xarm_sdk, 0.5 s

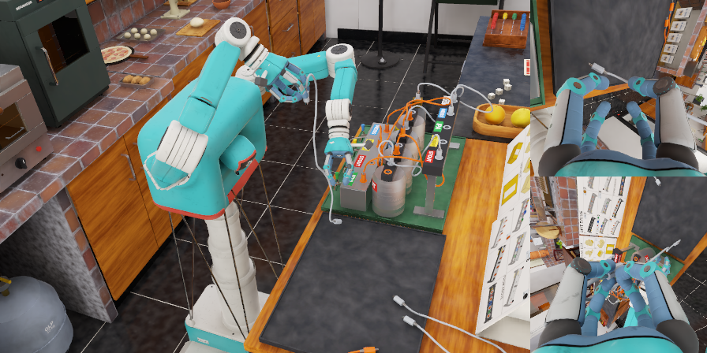R 409 -154 524, 70 12 -70, -64 55 -54, 7, tips 0 -14 122, 4 0 116, 0 6 116, -15 0 121. L 448 -14 171, 20 -69 -69, 81 -28 52, 36, tips 0 25 123, 25 0 123, 0 -25 123, -25 0 123. Base. Camera 850 -1213 1138, -38 71 -59, 91 40 -11
right.set_servo_cartesian([408.5, -153.6, 523.8, -142.2, 27.4, -111.1])
right.set_gripper_position(46)
right.move_thumb(0.0, -14.4, 121.5)
right.move_index(4.1, 0.0, 115.8)
right.move_middle(0.0, 5.8, 116.4)
right.move_ring(-14.5, 0.0, 120.9)
left.set_servo_cartesian([448.2, -14.2, 171.0, 143.3, 30.1, 50.1])
left.set_gripper_position(243)
left.move_thumb(0.0, 24.7, 123.1)
left.move_index(24.8, 0.0, 123.1)
left.move_middle(0.0, -24.7, 123.3)
left.move_ring(-24.8, 0.0, 123.0)
base.move(0.0, 0.0, 0.0)

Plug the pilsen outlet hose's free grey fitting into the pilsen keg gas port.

right.set_servo_cartesian([408.4, -153.6, 523.9, -142.2, 27.4, -111.0])
right.set_gripper_position(0)
right.move_thumb(0.0, 4.6, 108.5)
right.move_index(-15.4, 0.0, 100.0)
right.move_middle(0.0, -14.6, 100.3)
right.move_ring(18.4, 1.0, 91.8)
left.set_gripper_position(244)
left.move_thumb(0.0, 24.8, 123.1)
left.move_index(24.6, 0.0, 123.3)
left.move_middle(0.0, -24.7, 123.6)
left.move_ring(-24.7, 0.0, 123.1)
